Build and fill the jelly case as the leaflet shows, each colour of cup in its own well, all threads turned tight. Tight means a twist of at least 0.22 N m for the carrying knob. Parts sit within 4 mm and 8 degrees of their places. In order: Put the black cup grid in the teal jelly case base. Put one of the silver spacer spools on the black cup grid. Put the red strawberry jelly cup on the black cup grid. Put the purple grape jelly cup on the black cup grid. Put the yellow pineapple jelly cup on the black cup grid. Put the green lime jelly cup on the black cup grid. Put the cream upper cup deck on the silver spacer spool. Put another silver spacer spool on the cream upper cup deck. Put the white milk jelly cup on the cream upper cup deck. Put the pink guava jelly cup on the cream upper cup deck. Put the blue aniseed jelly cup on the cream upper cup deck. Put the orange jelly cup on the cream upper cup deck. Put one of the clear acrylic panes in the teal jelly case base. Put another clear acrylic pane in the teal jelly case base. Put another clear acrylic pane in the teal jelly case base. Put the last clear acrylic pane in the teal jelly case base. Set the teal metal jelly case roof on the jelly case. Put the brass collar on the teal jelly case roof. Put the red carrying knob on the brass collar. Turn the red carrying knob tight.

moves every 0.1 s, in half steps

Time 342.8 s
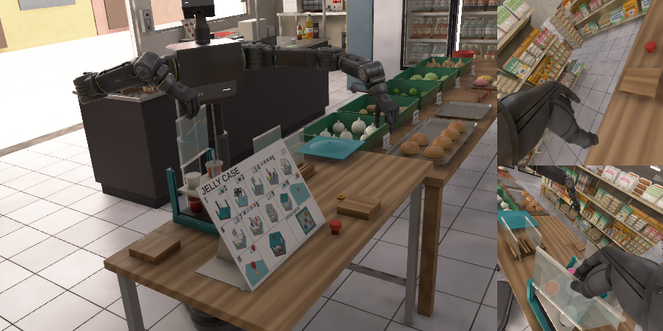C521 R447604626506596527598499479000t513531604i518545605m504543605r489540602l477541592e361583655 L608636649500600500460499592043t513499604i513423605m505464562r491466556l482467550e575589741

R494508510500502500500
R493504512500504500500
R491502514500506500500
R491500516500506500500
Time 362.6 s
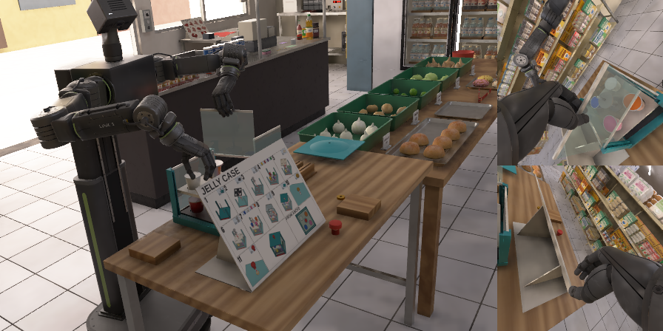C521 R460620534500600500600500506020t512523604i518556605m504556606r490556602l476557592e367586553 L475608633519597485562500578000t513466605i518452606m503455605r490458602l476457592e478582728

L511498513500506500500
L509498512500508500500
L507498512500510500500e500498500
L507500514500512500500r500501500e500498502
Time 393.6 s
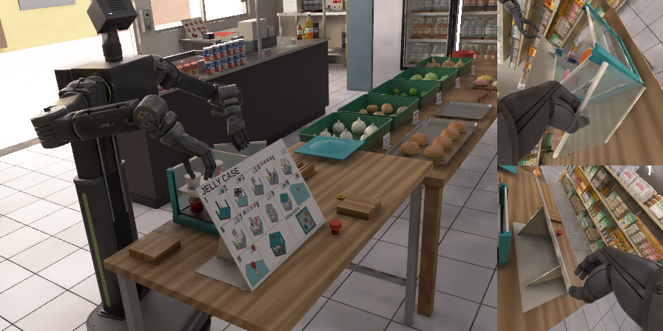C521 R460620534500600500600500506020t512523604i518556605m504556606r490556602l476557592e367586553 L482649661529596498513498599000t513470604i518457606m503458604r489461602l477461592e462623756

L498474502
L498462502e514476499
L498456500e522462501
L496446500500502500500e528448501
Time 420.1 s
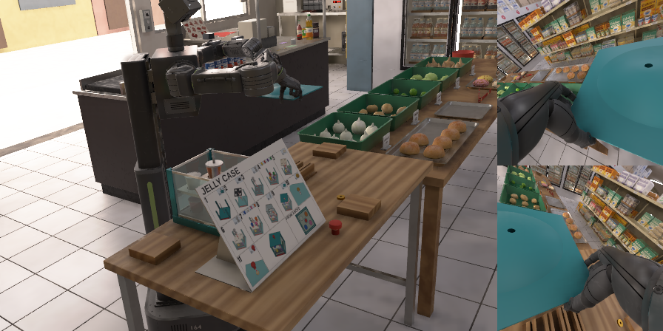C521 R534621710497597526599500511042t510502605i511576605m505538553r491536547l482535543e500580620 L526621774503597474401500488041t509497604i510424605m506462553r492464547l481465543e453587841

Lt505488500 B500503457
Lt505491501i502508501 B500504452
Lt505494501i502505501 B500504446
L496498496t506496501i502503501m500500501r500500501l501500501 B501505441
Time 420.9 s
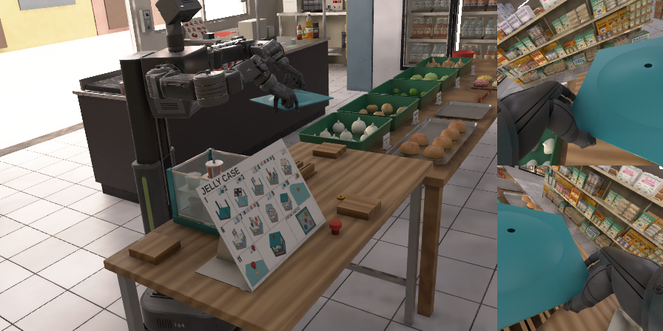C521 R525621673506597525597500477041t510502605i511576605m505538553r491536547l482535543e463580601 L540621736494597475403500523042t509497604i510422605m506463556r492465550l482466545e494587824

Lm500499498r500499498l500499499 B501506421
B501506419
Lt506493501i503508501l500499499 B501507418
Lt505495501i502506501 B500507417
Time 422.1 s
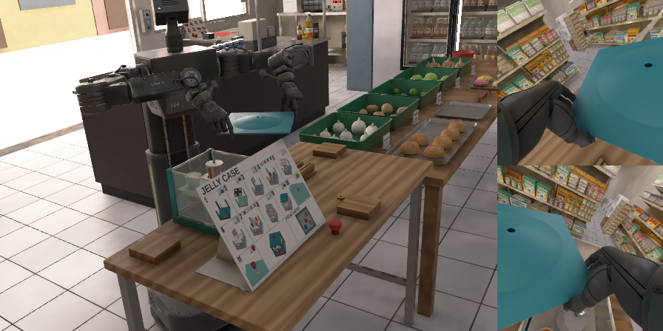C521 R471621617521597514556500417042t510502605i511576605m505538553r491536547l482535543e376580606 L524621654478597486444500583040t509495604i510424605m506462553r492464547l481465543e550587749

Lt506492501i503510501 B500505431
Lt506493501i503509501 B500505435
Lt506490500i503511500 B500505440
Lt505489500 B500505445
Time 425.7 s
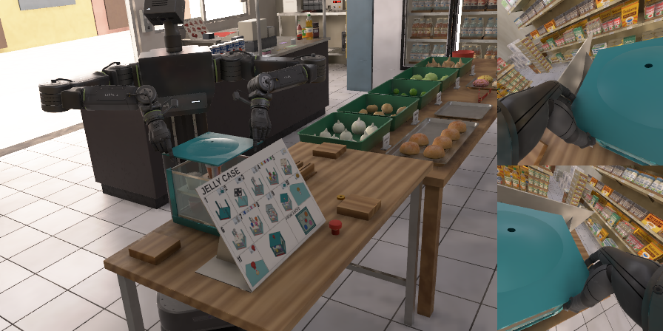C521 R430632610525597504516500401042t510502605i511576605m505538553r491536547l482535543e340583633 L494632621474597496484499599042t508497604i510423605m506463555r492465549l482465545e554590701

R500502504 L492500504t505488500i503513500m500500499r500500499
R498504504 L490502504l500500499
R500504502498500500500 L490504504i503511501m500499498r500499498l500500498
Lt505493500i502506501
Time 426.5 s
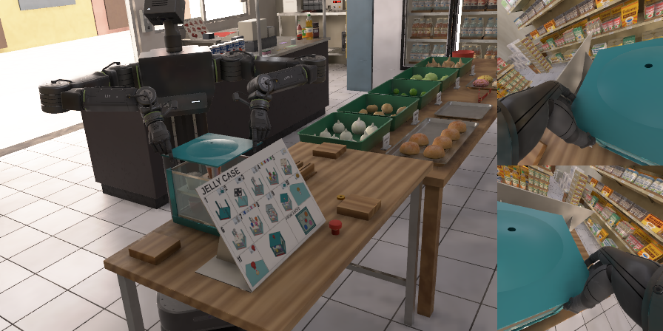C521 R430633610525597504516500401041t510503604i511576605m505538553r491536547l482535543e339583633 L494633621474597496484499599042t509497604i510422605m506463555r492465549l482465544e554590701

Lt505494501i503508501r500501502l500501502
R502498502 Lt505489501i503513501l500500501
R502500502 L494500504498500500500t505488500m500499498r499499499l500499499
R502502502 L494502504m500500498r500500498
R502502504 L494506504m500500498r500499498l500499498
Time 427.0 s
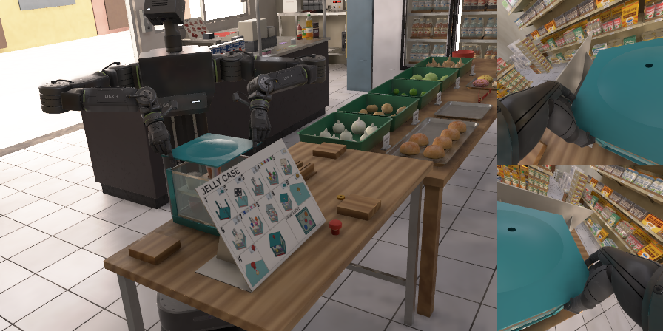C521 R430634610525597504516499401041t510503604i511576605m505538553r491536547l482535543e339583633 L494633621474597496484500599039t509495604i510425605m506463555r491465549l482465545e554590701

R502504504 L494506502t505491500m500499498r500499498
R502504504t506506501i502494501r500501500 L494506502t505494501i503507501
R502504502 L494504502t505496501i503505501
R502504502r500500501 L494504502t505498501i502503501m500500501r500501501l500501501
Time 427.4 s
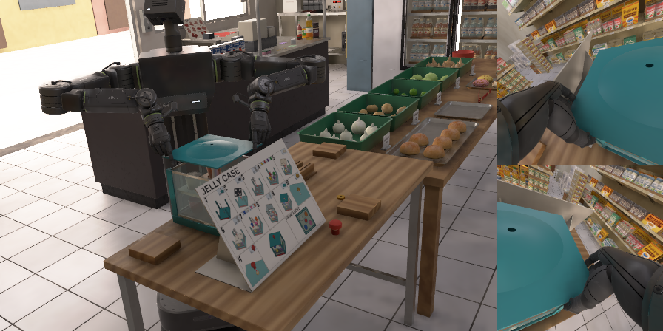C521 R430635610525597504516499401042t510502604i511576606m505538553r491536547l482535543e339584633 L494635621474597496483500599041t509496604i511424606m506462553r492464547l482465543e554591701

Rt506508501 Lt505495500i502505500m500501502r500501502
Ri501493501 Lt504490500i502510500r500500501
Lt504488500i502512500m499500500r500500499l501500500
Rr500500499 Lt504491501i502509501m500499499r500499499l501499499
Lt505494501i502505501
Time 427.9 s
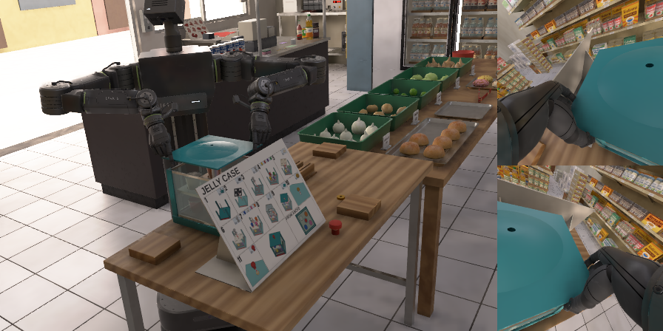C521 R430635610525597503516499401042t510502605i510575606m505538553r492536547l482535543e339585633 L494635621474597496483500599040t509496604i511424605m505462554r492464548l482465543e554591701

L492498504t505497501i502503501
Lt505498501i502502501m500501501r500501501l500501501
L494500502t505499500i502501500m500501503r500501502l500501502
R502506502 L494508502t505495501i502506501r500501502
R502516502 L494516502t505490500i503512501m500500501r500500501
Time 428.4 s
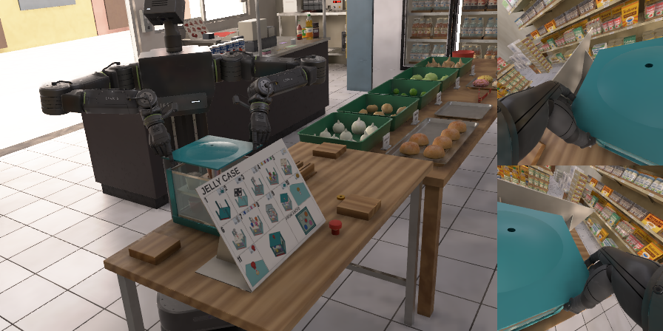C521 R430636610525597503516499401042t510502605i510575606m505538553r492536547l482535543e339585633 L494636621474597496483500599041t509497604i511423605m506463556r492465550l482466545e554591701

R502528502 L494526502m500500498r500500499l500500499
R504532502498500500500 L494532502t505489500r500499498l500499498
R504534504 L494534504t504492501i502508501m500500498
R504532504 L494532504t504495501i502505501
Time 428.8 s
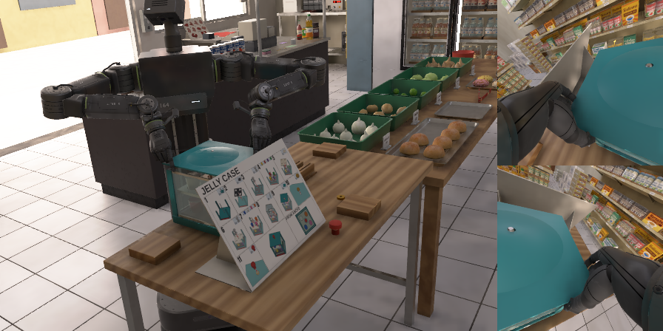C521 R430641610525597503516499401042t510502604i510576606m505538553r492536547l482535543e340588632 L494641621474597496483500599039t509495604i511425605m506463554r492464548l482465543e554593701

R504524504 L494526504t505497501i502503501
R504518504 L494518502t505496501i502505501m500500501r500501501l500501501
L494510502t505491500i502511500
Lt505489500i502513500m500499500r499500500
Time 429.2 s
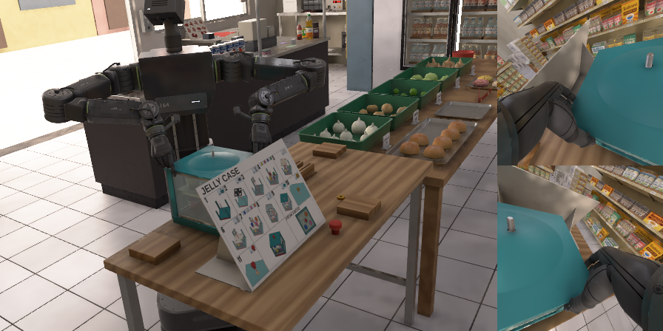C521 R430645610525597503516499401042t510502604i510576606m505538553r492536547l482535543e340591632 L494645621474596496483500599040t509496604i510424605m506463555r492465549l482466544e554594701

Lm500499499r499499499l500499499
Lt506491501i503508501
Lt506494501i503504501m500500499
Lt505496501i502502501m500501500l501500500
Lt505498501i502501501m500501502r500501501l501501501
Lt505499500m500501503r500501502l501501502e498520500
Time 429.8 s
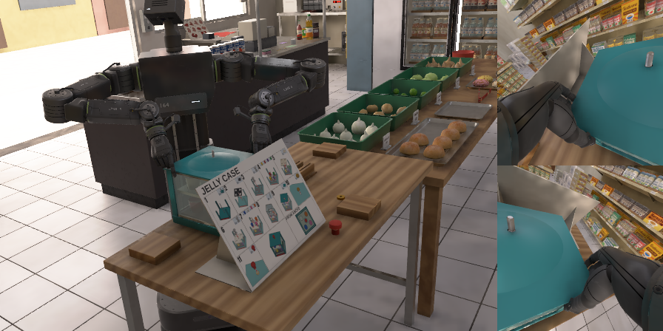C521 R430645610525597503516499401042t509502604i510575606m505538553r492536547l482535543e340591632 L494645621474596496484500599042t508497605i510422605m506463555r491465548l482465544e554594701

Re504492498 Lt505494501i502508501r500501502e496538504
Lt506489500i503513500m500500501e494546506
Lt505488500m500499498r500499499l500500499e492550506
Lm500500498r500499498e490554506
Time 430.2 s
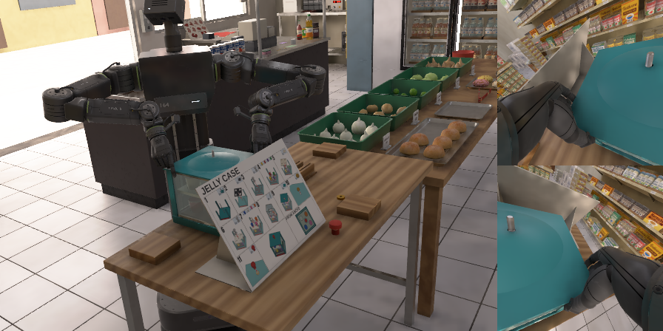C521 R430645610525597503516499401042t509502604i510576606m505538553r492536547l482535543e340590632 L494645621474596496484500599038t509495604i511426605m506463555r491465549l482466545e553600702

Lt505493500i502506501m500500498e486560505
Lt505496501i502504501m500500499l500499499e482564505
Lt505498501i502502501e478570507
Lt505499501i502502501m500500502r500501501l501500501e474572505
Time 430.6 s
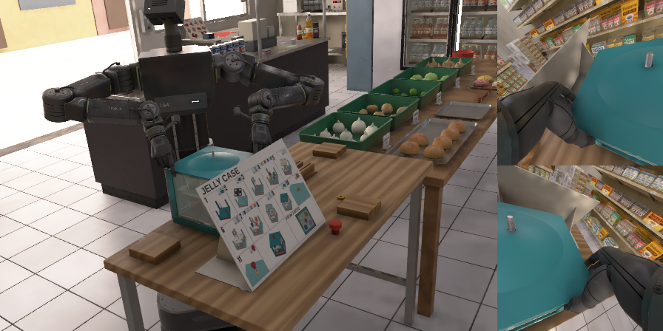C521 R430645610525597503516499401042t509502604i510575606m505538553r492536547l482535543e340590632 L493645621474596496484500599041t508497604i510423605m506463554r491464548l481465543e551610704

Lt505499501i502501501m500500503r500501502l501501502
Lt505498501i502503501m500501504r500501503l501501503
Lt506492501i503509501m500500502
Lt506488500i503513501m500500499r500500499l500500499
Lt505488500m500500497
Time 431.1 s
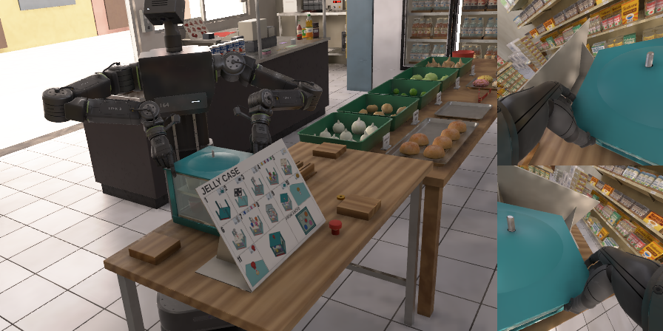C521 R430645610525597503516499401042t509502604i510576606m505538553r492536547l482535543e340590632 L494645621474596496483500599040t509496605i510424605m506463557r491465551l482466546e548616704

hold
R502498502t505507501i502495501 Lt504492500i502509500r500500499l500500499
R496498502t502503500i501498500 L498498504t502497500i501503500m500500501
R490496502t500499500i500501500 L504496504t500501500i500499500r500500501l500500501
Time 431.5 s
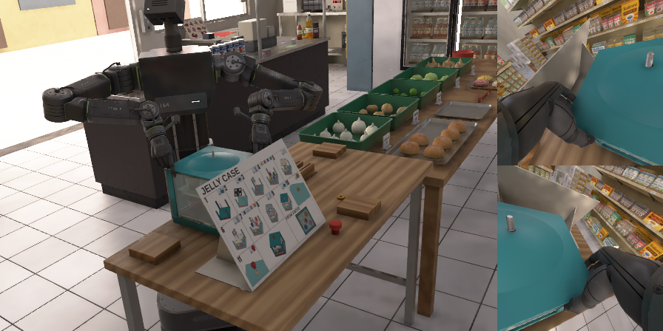C521 R430645610525597503516499401042t509502604i510576606m505538553r492536547l482535543e340590632 L494645621474596495483500599038t508495604i510425605m506463555r492465549l482466544e549616705

R486492501 L510494504t500502500i500498500
R480488499 L516488505t500502500i500498500
R476478495500498500500t501499500m500500502r500500501l500500501 L514474505t500502500m500500501
R471468487500496502500t502499500i501501500m500499505r500499503l500499503 L510456504t504498500i502502500m500500506r500501506l501501505
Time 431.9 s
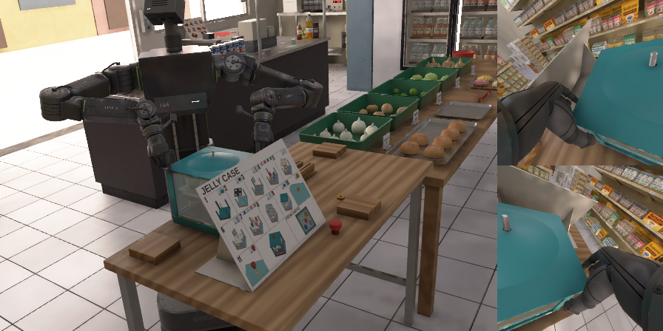C521 R427644610525597503516499401044t510501604i510577606m505538553r492536547l482535543e337589634 L496643621474596496484500599042t509497604i510422605m506463556r492465550l482466545e550614706

R455466470498490506500t502499500i502502500m500499506l501498505 L506432500t504496500i502508500e509472486
R434470451496482510500t502499500m500499506r500499505 L504412498i502511500e511454476
R413478432495476514500m500500504l500500503 L502398494t501496500i501506500r500500501e513440471
R399486421495472516500t501499500i501501500m500500503r500500503l500500502 L502390494t500496500i500504500e513432471
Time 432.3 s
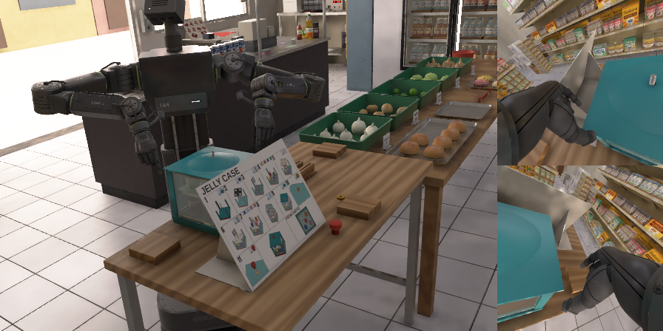C521 R417639602520598503525498403045t512500604i512579606m505536561r492534552l482533548e329584639 L497630621474596495484500599033t512493604i513432605m506463562r492466556l482467550e552607703

R394490417493470518500 L516396493498504500500t500496500e513430485
R392492415493470518500r500500502l500500501 L534410492498510498500t501500500i500501500e512436499
R392490415493470518500l500500501 L566436491498520496500t501495500i501506500r500500499l500500499e515448527
R394490415493470518500 L595462490498528494500t500499500i500501500r500500499l500500499
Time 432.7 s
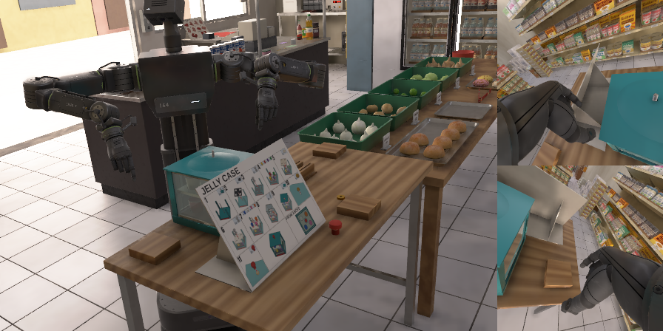C521 R398637587509600503542499409046t512499604i513579606m505536562r492534554l482533549e321581646 L502614619475597496489501599028t513490604i513434605m506463562r492466555l482467550e554595702

R403492424493472516500r500499501 L617482491496534494500t500496500i500502500l500500499
R419492436493476514500 L628492494496536492500t499500500i500497500r500500501l500500501
R448496460496484510500 L634498498494534492500i500498500r500500501
R473496481 L634500502496532492500t500501500
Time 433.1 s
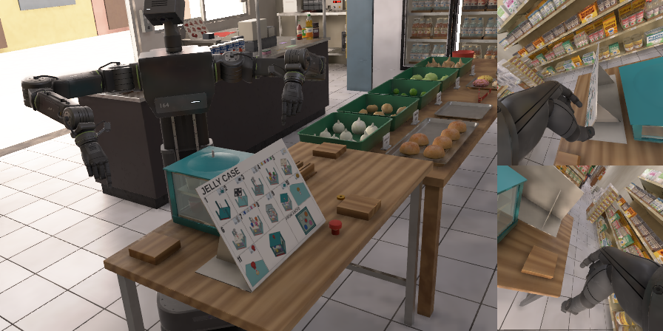C521 R384636576501600501555500416046t512499604i513579606m505536562r492533555l482533550e319581648 L523612617479598500510503600026t512488604i513434605m506463562r492466556l482467550e556591710

R492498496 L630506506496532492500
L620518509496532492500
L599544514496534490500
L575572519496534490500
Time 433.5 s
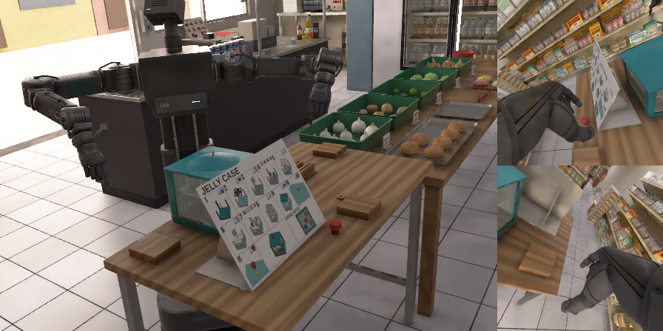C521 R383636575500600500556500417046t512499604i513579606m505536562r492533555l482533550e319581648 L545615618482598501529504596027t513488604i513434605m506463562r492466556l482467550e556591711

L555598524496534490500
L541614528496534490500
L535622532496534490500
L533626531496534490500
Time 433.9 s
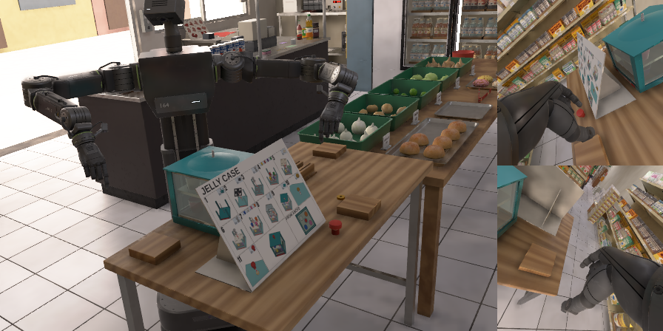C521 R383636575500600500556500417046t512499604i513579606m505536562r492533555l482533550e319581648 L554634622488599502548504588027t513488604i513434605m506463562r492466556l482467550e555594713

L533628531496534492500
L533628531496534492500
L531628531496534492500e489544475
L531626531496534490500
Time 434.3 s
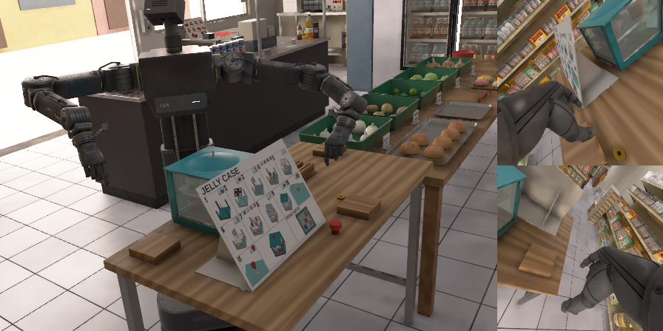C521 R383636575500600500556500417046t512499604i513579606m505536562r492533555l482533550e319581648 L560656627492600502565504576027t513488604i513434605m506463562r492466556l482467550e554601711

L531624531496534490500
L531624531496534490500
L529612527496532492500
L523594523498526492500
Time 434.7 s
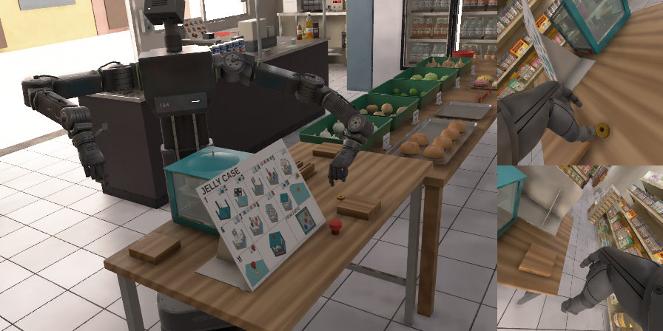C521 R383636575500600500556500417046t512499604i513579606m505536562r492533555l482533550e319581648 L566678632497600500579502562027t513488604i513434605m506463562r492466556l482467550e550611704

L513560517500518494500
hold
hold
hold
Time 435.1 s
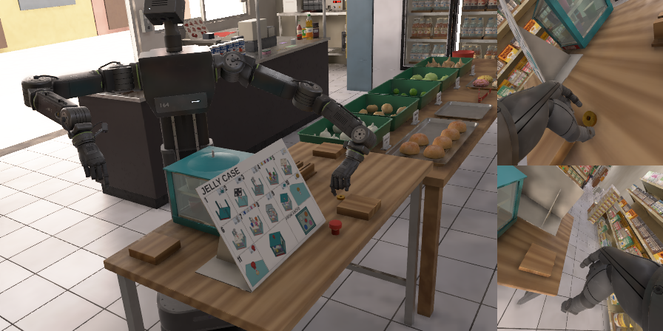C521 R383636575500600500556500417046t512499604i513579606m505536562r492533555l482533550e319581648 L567686634500600501583500555027t513488604i513434605m506463562r492466556l482467550e548615700

hold
hold
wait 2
L500502502
L500506500498500500500
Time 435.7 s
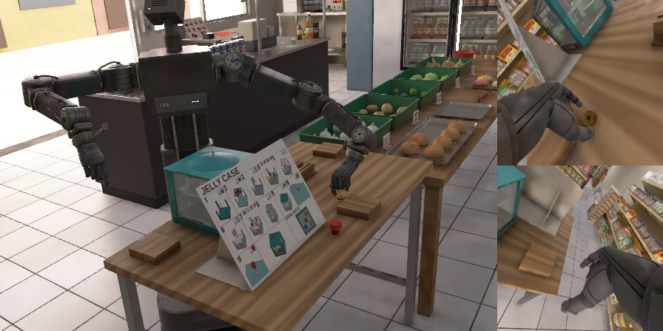C521 R383636575500600500556500417046t512499604i513579606m505536562r492533555l482533550e319581648 L568686634500600501583500555027t513488604i513434605m506463562r492466556l482467550e548615700

L500510500
L498510500498500498500
L498510502
L498510502
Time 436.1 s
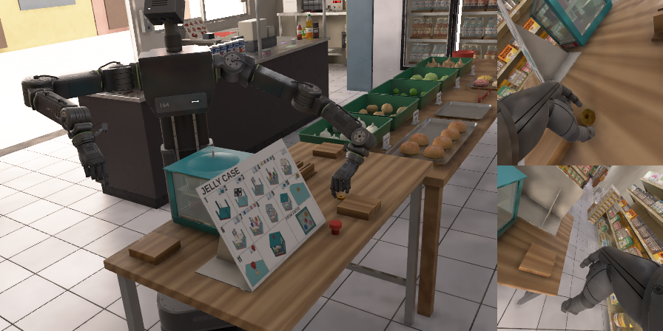C521 R383636575500600500556500417046t512499604i513579606m505536562r492533555l482533550e319581648 L568688634501600500583500555027t513488604i513434605m506463562r492466556l482467550e547616699

L498510502
L500510502
L500508502
L498506502
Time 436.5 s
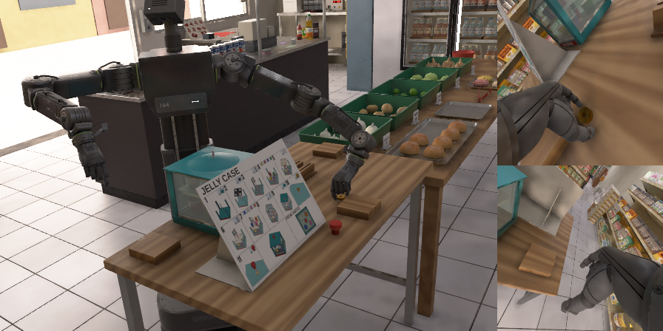C521 R383636575500600500556500417046t512499604i513579606m505536562r492533555l482533550e319581648 L568690634501600500583500555027t513488604i513434605m506463562r492466556l482467550e546617698

hold
hold
Lt500496500i500503500
Lt500495500i500505500
Lt500495500
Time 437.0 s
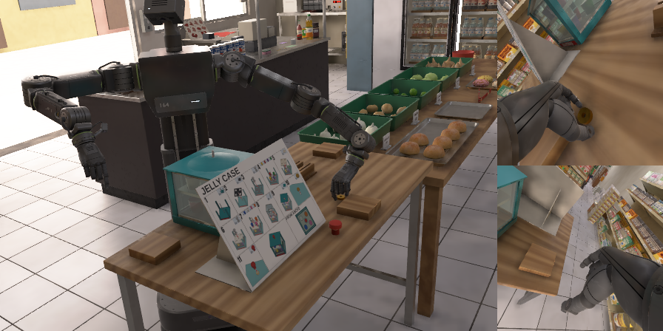C521 R383636575500600500556500417046t512499604i513579606m505536562r492533555l482533550e319581648 L568690634501600500583500555024t513486604i512435605m506463562r492466556l482467550e546618697

Lt500496500i500505500
L500500502t500496500i500505500
L500498502
Lt500496500i500505500
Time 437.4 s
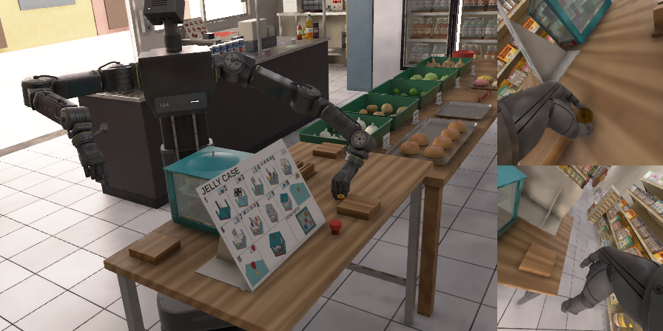C521 R383636575500600500556500417046t512499604i513579606m505536562r492533555l482533550e319581648 L568690634501600500583500555017t513481604i512439605m506463562r492466556l482467550e546618697

Li500505500
Lt500496500i500505500
Lt500499500i501502500
L498500502t500496499i501505499m500500499r500500498l500500498
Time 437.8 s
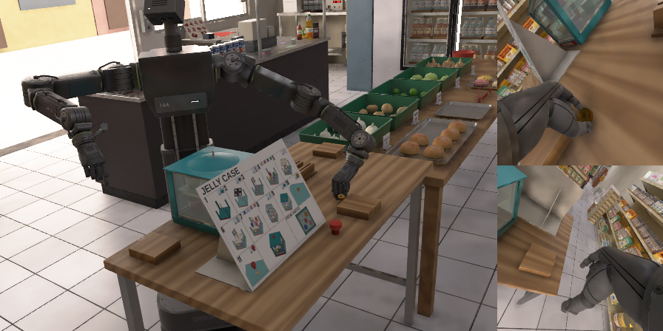C521 R383636575500600500556500417046t512499604i513579606m505536562r492533555l482533550e319581648 L568690634501600500583500555014t513479605i512442606m506463562r492466556l482467550e546617697

Li501506499m500500498
L496488502t500491498i501510498m500500497r500500497l501500498
L492470502t501490497l501499498
L480440499t501488497i501511497m500500497r500500498
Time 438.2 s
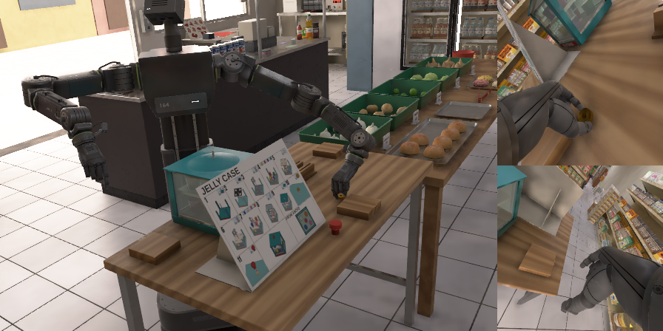C521 R383636575500600500556500417046t512499604i513579606m505536562r492533555l482533550e319581648 L567689634501600500583500555013t513479604i513443606m506463559r492466553l482467548e547617699

L468412497r500500498l500500498
L454392494t501489498m500500497r500500498l500500498
L446380492r500500498
L440374491
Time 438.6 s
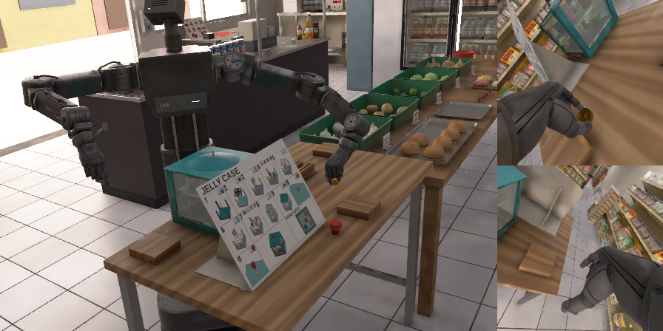C521 R383636575500600500556500417046t512499604i513579606m505536562r492533555l482533550e319581648 L561672632501600500583499555013t513479604i512443605m506463556r492466551l482466546e552608708

L438372491m500500498r500500498l500499498
L438372491
L440370489
L440370489m500499498r500499499l500499499
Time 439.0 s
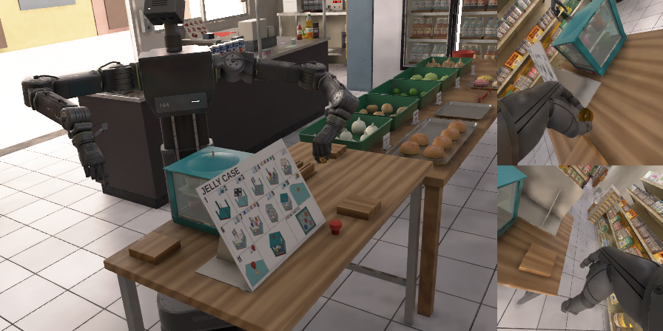C521 R383636575500600500556500417046t512499604i513579606m505536562r492533555l482533550e319581648 L551650630502600500583499555013t513479605i512443605m506463554r492466549l482466544e555598713

L440370489
L438376491
L436380491e501484482
L424398491r500499499e501482480
